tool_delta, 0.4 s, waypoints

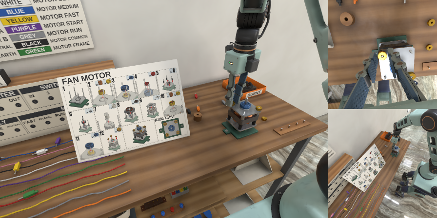R 239 358 534, 0 100 0, 88 0 47, 25. Base. Camera 489, -3 59 81, 100 6 0

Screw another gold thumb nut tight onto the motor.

R500501486500500390500
